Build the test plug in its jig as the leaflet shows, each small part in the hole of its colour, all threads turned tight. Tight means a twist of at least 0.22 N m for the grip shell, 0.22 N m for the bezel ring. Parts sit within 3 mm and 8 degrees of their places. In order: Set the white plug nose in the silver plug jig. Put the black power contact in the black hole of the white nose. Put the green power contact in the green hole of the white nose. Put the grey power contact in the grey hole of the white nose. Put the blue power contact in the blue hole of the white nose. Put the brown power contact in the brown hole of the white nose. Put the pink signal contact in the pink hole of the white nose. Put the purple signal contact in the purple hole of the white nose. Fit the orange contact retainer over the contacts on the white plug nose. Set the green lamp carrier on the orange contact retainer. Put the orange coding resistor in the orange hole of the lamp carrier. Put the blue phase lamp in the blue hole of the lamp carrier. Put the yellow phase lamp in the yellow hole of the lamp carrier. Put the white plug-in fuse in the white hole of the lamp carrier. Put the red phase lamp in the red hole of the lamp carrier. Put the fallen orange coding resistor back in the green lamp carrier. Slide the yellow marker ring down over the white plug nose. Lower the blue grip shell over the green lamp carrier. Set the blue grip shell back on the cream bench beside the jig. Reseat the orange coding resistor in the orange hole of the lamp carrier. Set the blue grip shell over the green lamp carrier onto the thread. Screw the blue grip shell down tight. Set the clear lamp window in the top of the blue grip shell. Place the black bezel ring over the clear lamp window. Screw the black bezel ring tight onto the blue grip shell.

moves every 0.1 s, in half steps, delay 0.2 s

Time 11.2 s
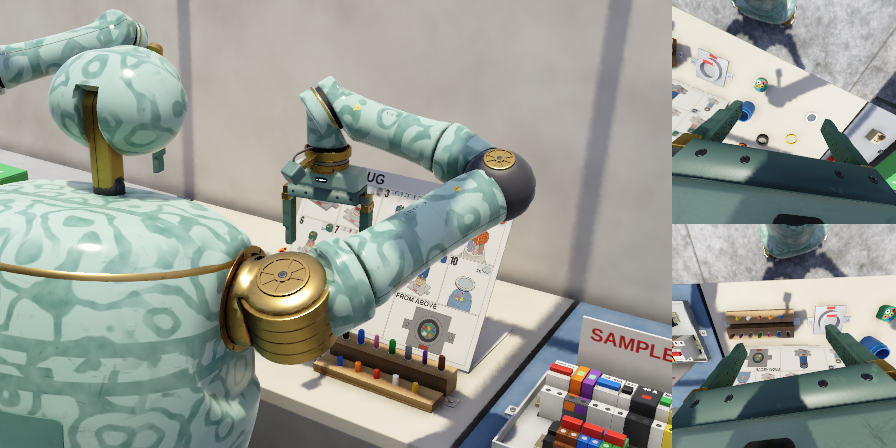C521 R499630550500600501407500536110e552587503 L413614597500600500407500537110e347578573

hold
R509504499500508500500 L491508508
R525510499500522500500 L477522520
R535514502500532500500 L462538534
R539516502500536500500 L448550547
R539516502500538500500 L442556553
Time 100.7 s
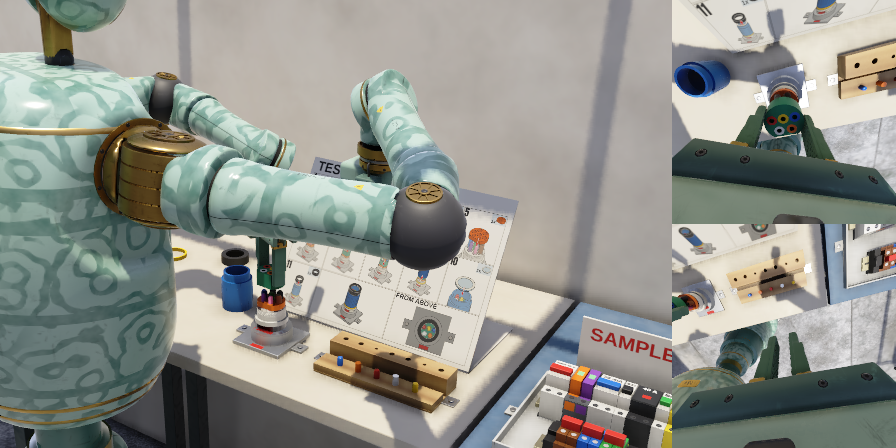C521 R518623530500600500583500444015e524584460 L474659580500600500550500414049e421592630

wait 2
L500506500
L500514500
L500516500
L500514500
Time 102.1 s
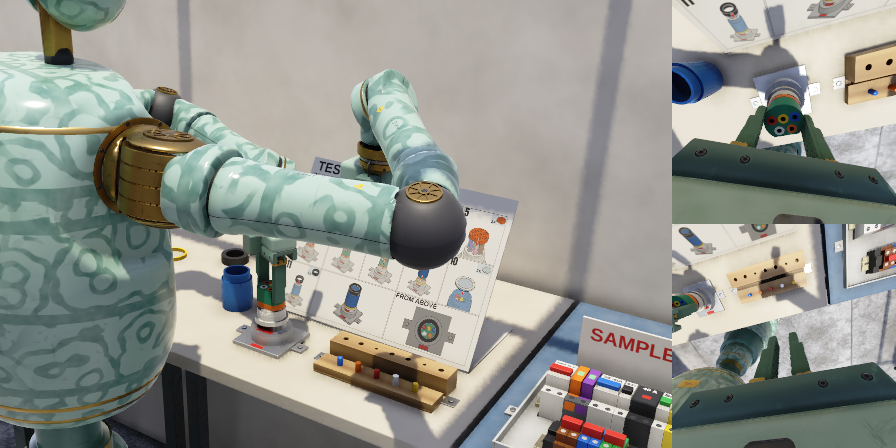C521 R518623530500600500583500444015e524584460 L474666580500600500550500414049e421598629

L498502499500500500515
hold
hold
hold
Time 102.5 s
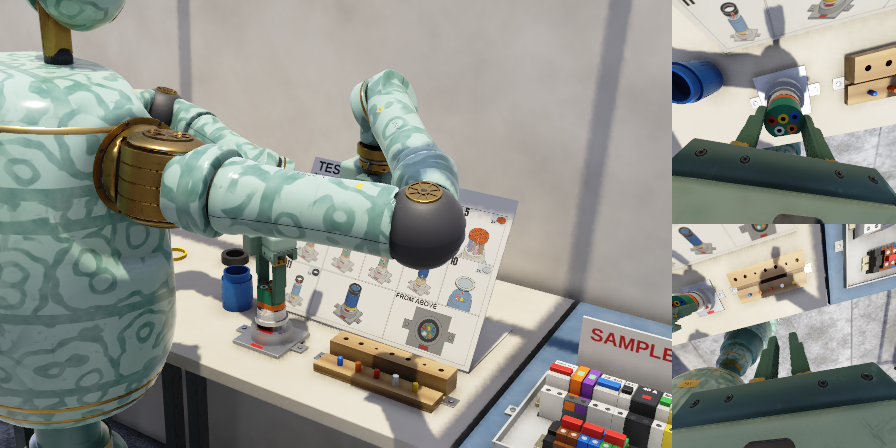C521 R518623530500600500583500444015e524584460 L474666580500600499551499414063e421598629

hold
hold
R497522510500498500506 L500474500
R494546521 L498450506
R490568533500496500500 L483450528
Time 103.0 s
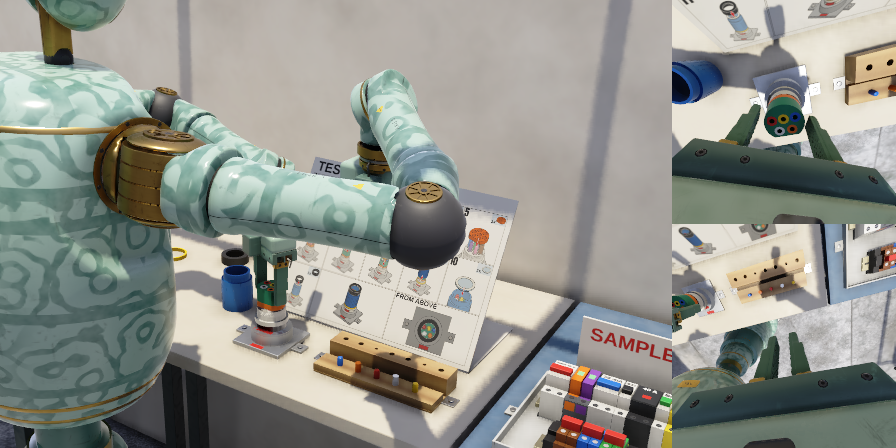C521 R518625531500600500583500445017e525585461 L474664580500600500551499414064e421597629

R488582540500494500500 L463464552
R487586544500492500500 L451486573
R487588542502494501500 L443506585499498502500
R487590542502494501500 L440516588
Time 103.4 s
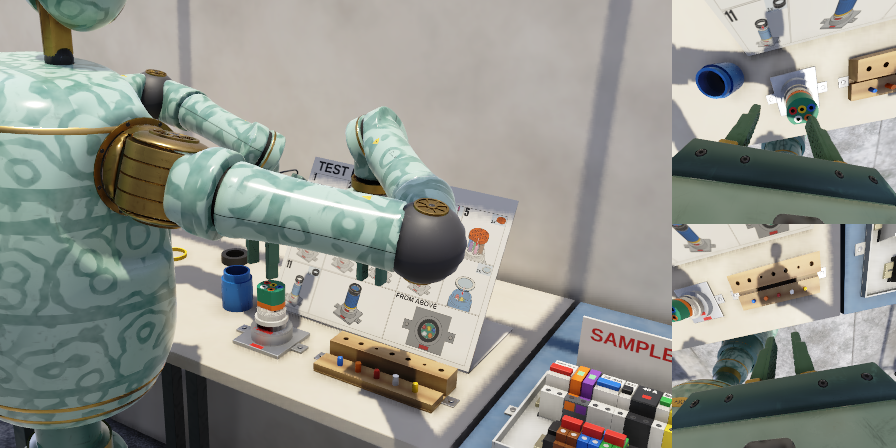C521 R515642539500600499586500448021e526593468 L467657591501600500551499414064e412591638

R490586541502494501500 L440518586
R491580537502494499500 L438518588
R491570529501496498500 L440518588
R493560517500498500500 L440518586502498501500
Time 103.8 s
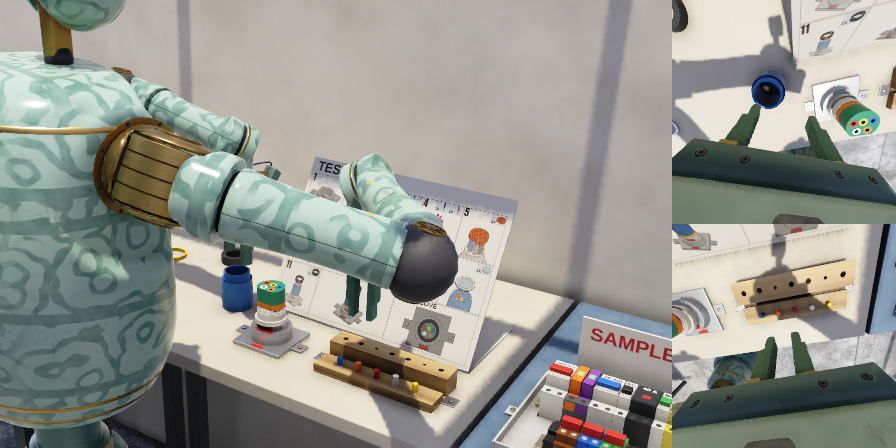C521 R513662548499600500588500452021e525604477 L454660610500600499552499414064e391593648

R497550510 L440516586
R499538504 L440516586
R500526500 L440516586
R501514498 L438518588
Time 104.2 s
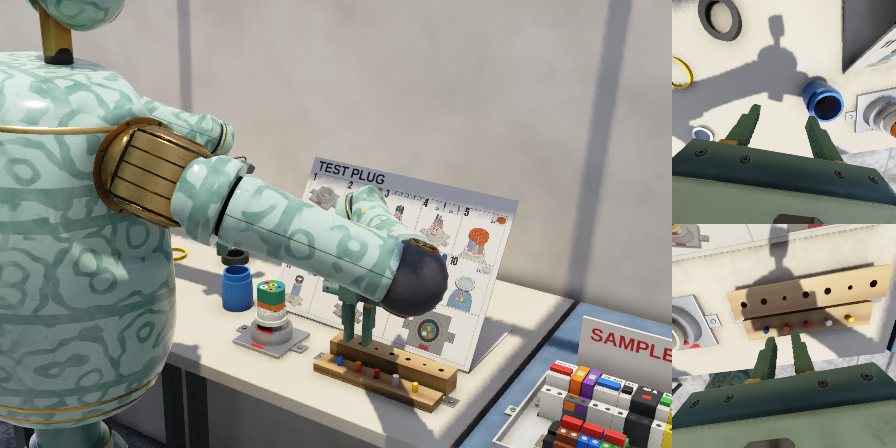C521 R512674551499600500588500453021e523610480 L440664630500600500552499415064e372595651

L440518588499498502500
L442516587
L440516586
L440516586
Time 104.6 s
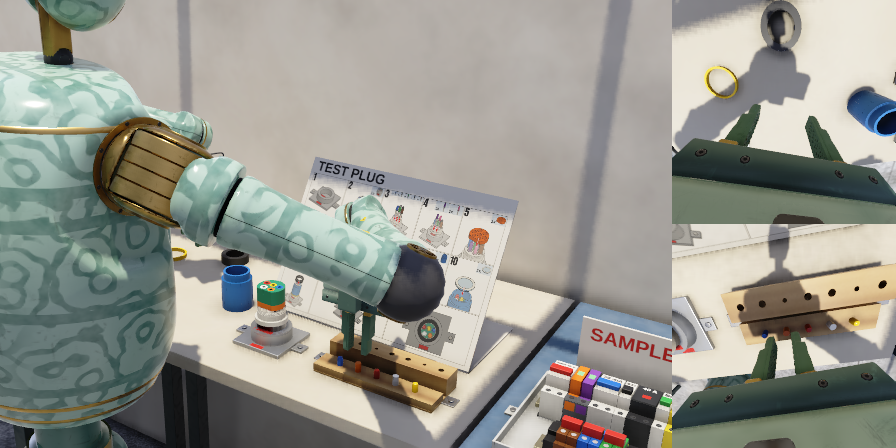C521 R512676551499600500588500453021e523611480 L427668649500600499553499415064e357595650

L441514582502498501500
L455512564
L470508543
L485502521
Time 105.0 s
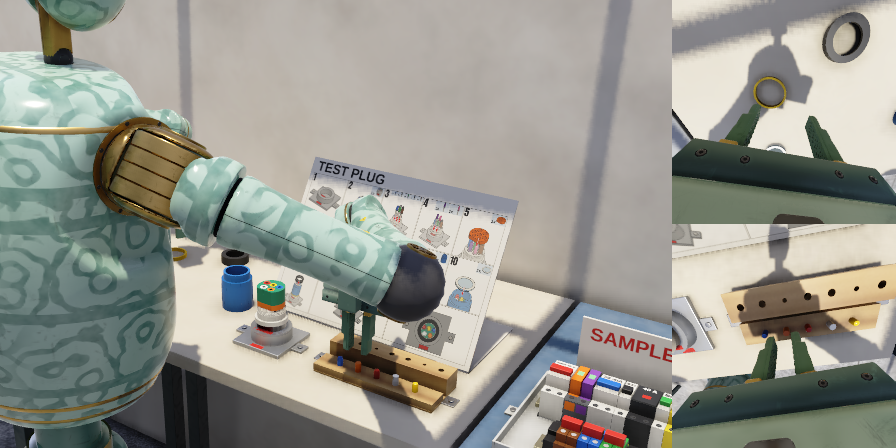C521 R512676551499600500588500453021e523611480 L415672667500600499554499416064e348595649

L496500505
hold
hold
hold
hold
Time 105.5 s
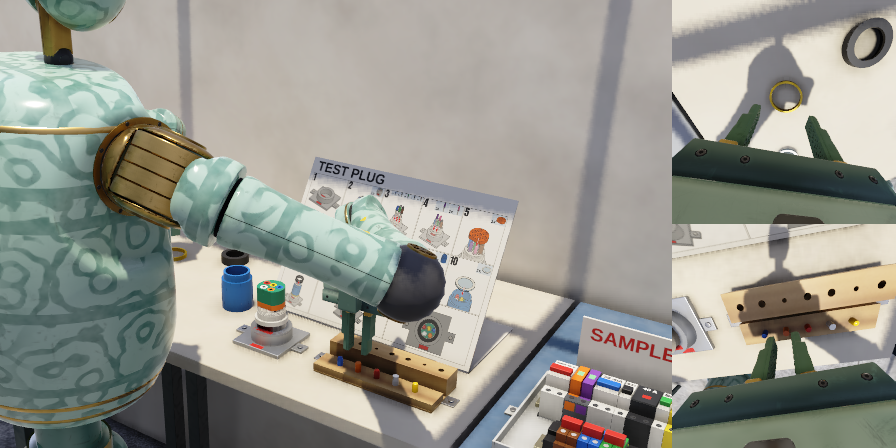C521 R512676551499600500588500453021e523611480 L413672670500600500554500416064e347595648

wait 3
R501520498501500498500
R504540495
R504542495
R501532498
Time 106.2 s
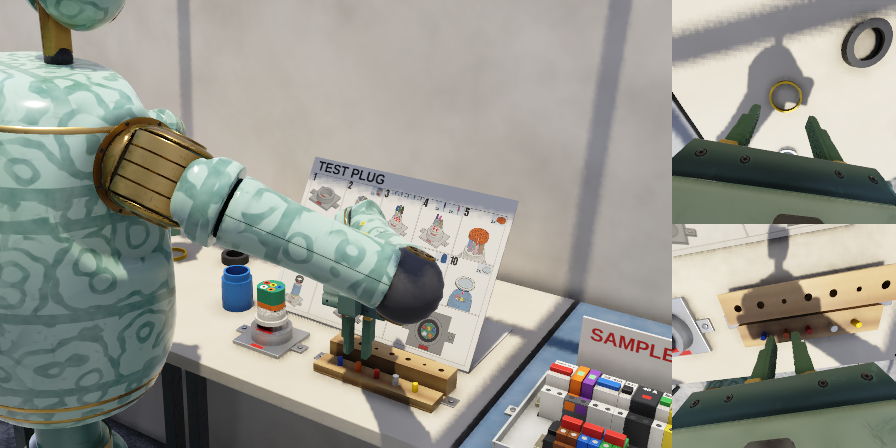C521 R512680550500600500588500453021e522612480 L413672670500600500554500416064e347595649

R500516500502500499500
hold
hold
hold
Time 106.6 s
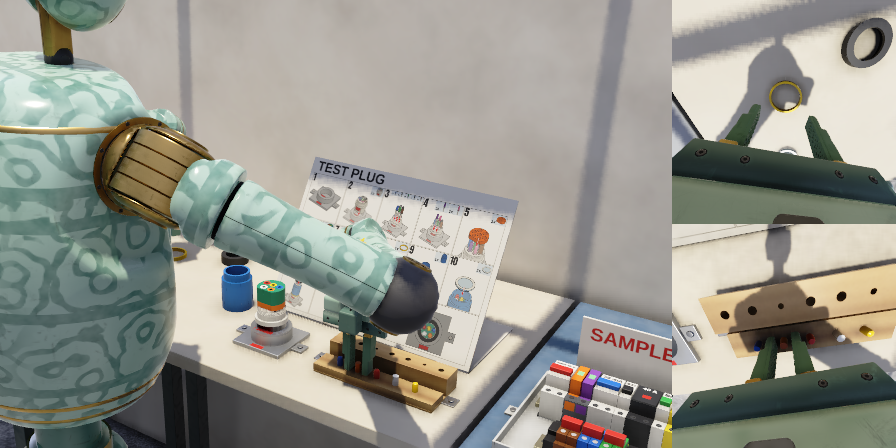C521 R513685550501600501589500453021e521615479 L413672670500600500554500416064e347595649

hold
R498500499500500500487
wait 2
R500498500500500500497
hold
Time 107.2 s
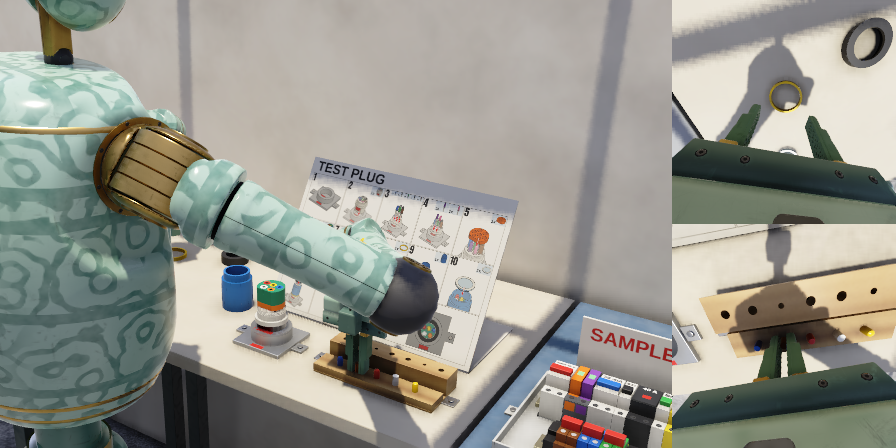C521 R513685550501600501589500453009e521615479 L413672670500600500554500416064e347595649

R500500500
R500492500
R500476500
R500460500
R499452498
R491446503
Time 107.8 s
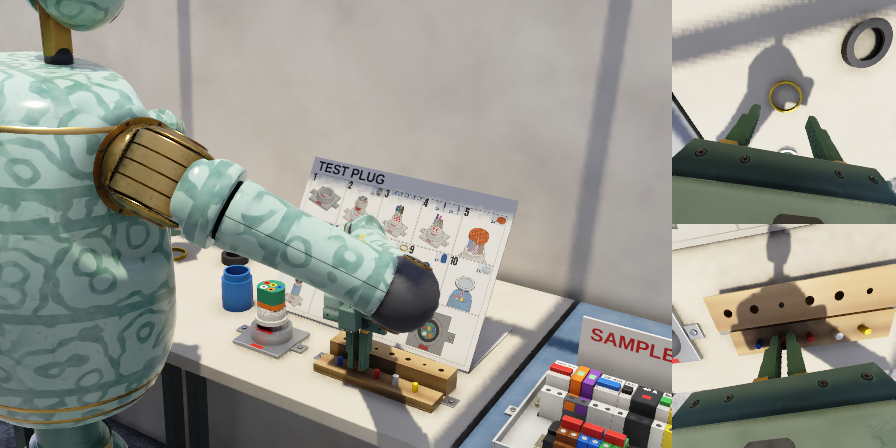C521 R513681550501600501589500453009e522612479 L413672670500600500554500416064e347595649

R476444516
R458448533
R440454546
R429458554498498499500
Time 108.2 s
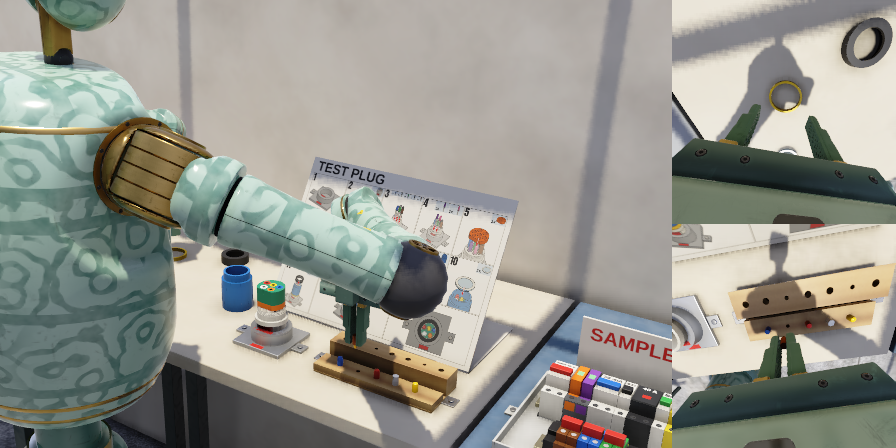C521 R509669553501600501588500453009e524608483 L414672670500600500554500416064e347595649

R427458555
R427460555
R427460555e491480585
R429460554e487474584
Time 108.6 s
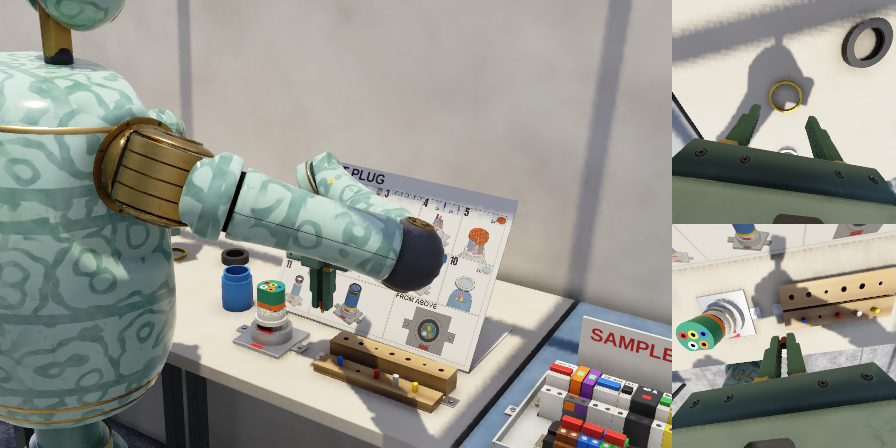C521 R493660565501600500589499454009e523607502 L413672670500600500554500416064e347595649

R432462552e480482580
R445478542
R465502527
R481520513e491504516
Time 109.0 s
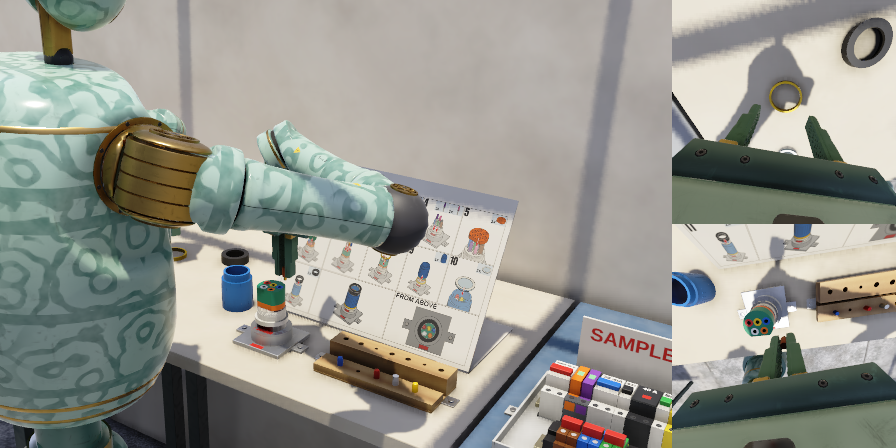C521 R478652577501600500589499454009e519603519 L413673670500600500554500416064e347595649

R493528504e498504501 L501498498
R498522499e499508498
Re501506496
R500502500
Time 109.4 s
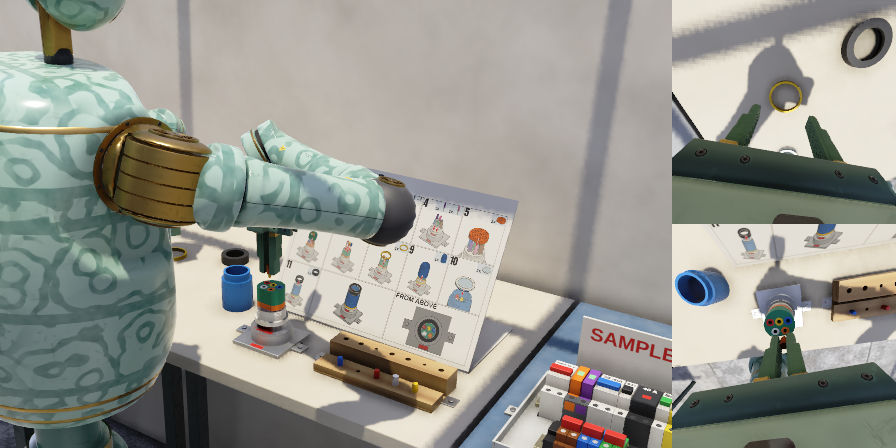C521 R474656579501600500589500454009e517604521 L414672670500600500554500416064e347595649

R500500500
hold
hold
R502506499
R502512499
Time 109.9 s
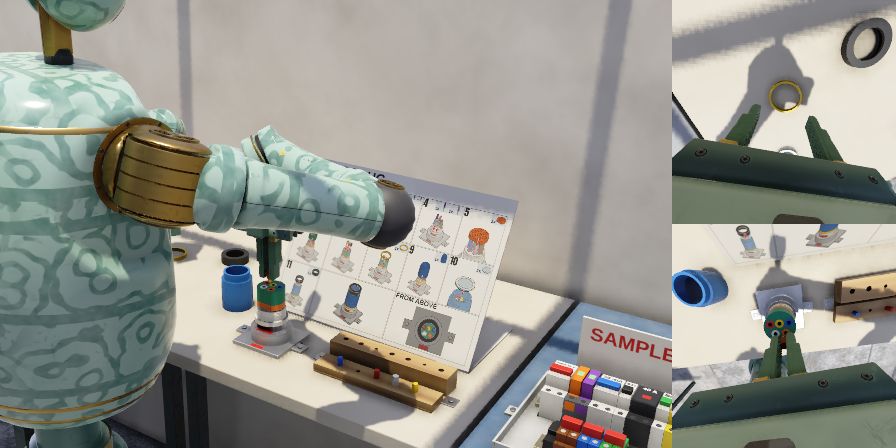C521 R474657579501600501589500454009e517604521 L414672670500600500554500416064e347595649

R502512499502500501500
R502512499
R501510498
R500508500
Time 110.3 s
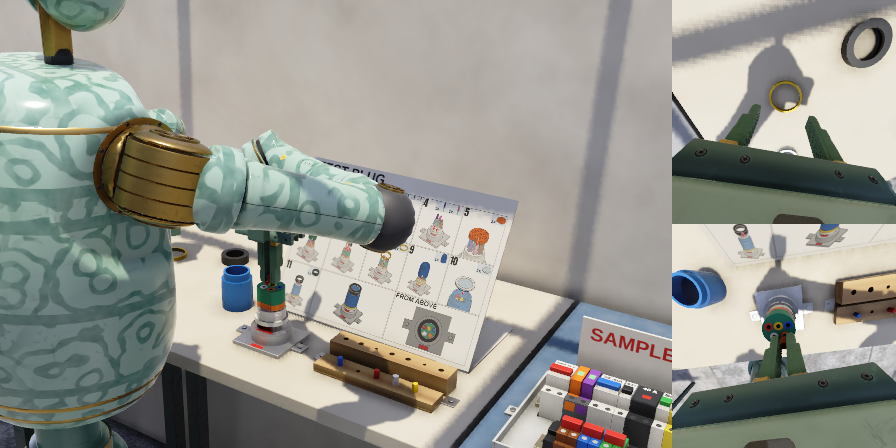C521 R475659579500600501589500454009e517606520 L414672670500600500554500416064e347595649

R500504500
hold
hold
R498506499
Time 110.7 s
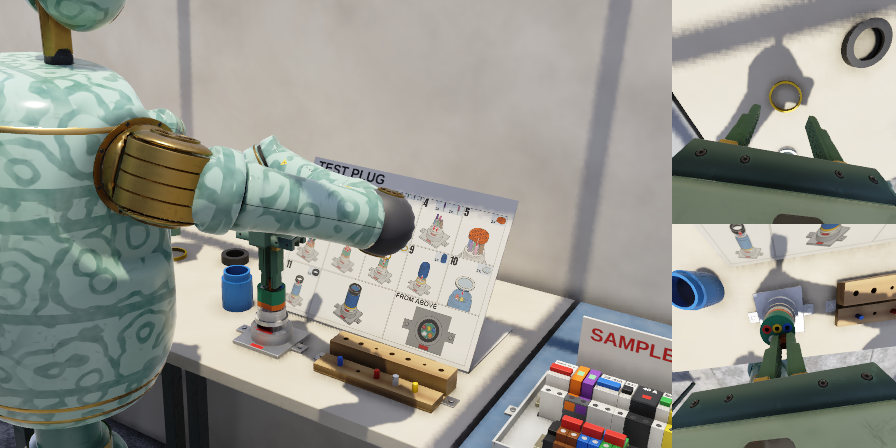C521 R475661579500600501589500454009e517607520 L413672670500600500554500416064e347595649

R498510499
R500508500
R501502498500500500508
hold
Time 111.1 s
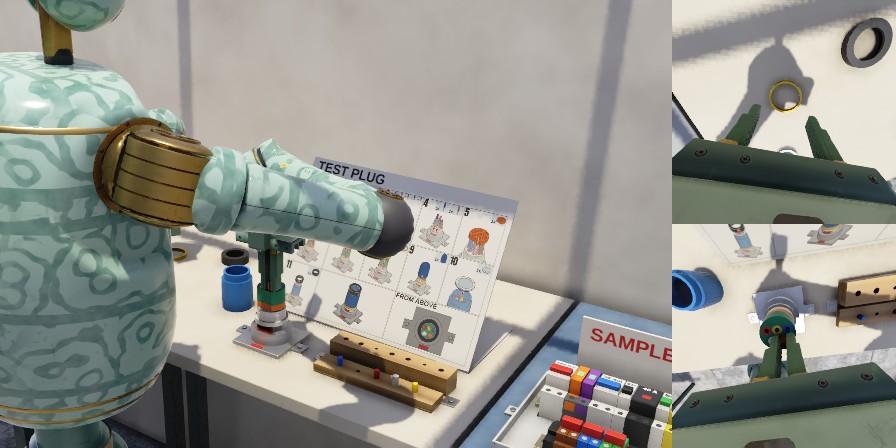C521 R475662579500600501589500454009e517608520 L413672670500600500554500416064e347595649

hold
hold
R498476499
R503458497500500500504
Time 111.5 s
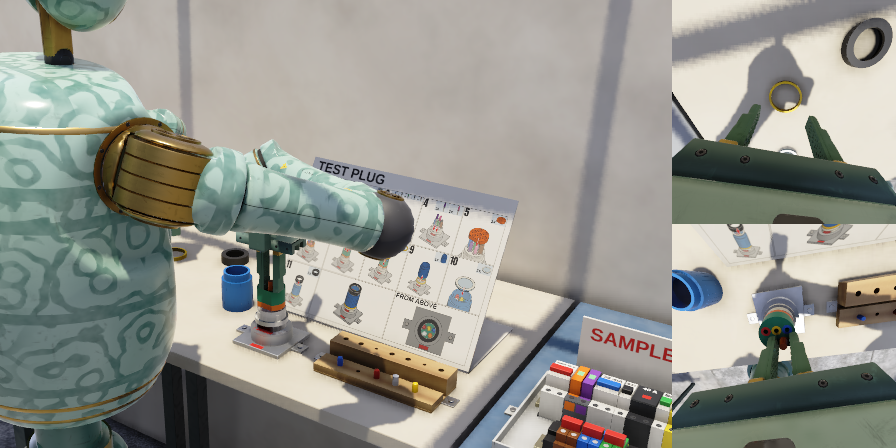C521 R475663579500600501589500454017e517608519 L414672670500600500554500416064e347595649

R525462479
R551478457
R567506445
R569534444498500499500
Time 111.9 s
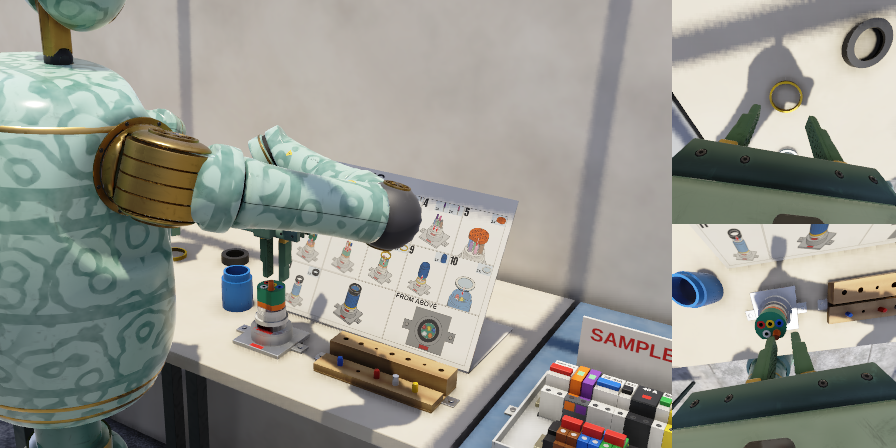C521 R481655575500600502589500454021e521603514 L413672670500600500554500416064e347595649

R567550445
R564556448
R561558452
R556558454
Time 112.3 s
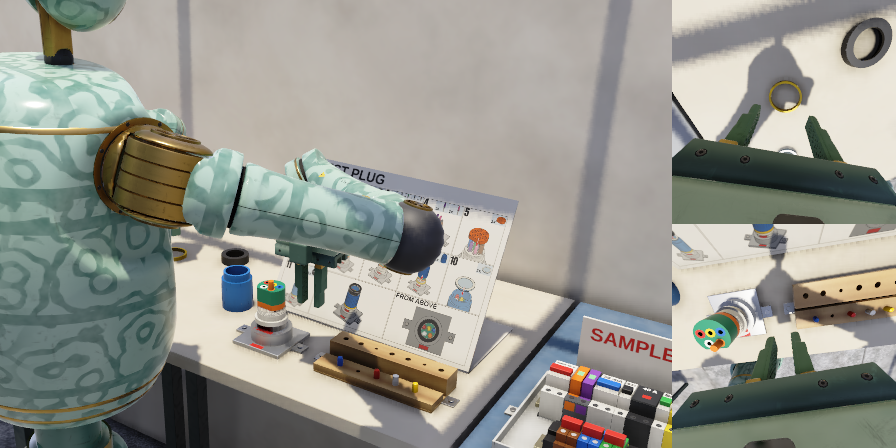C521 R496665563501600501589500454021e525605496 L413672670500600500554500416064e347595649

R539552468
R520548481
R506540494
R502534499
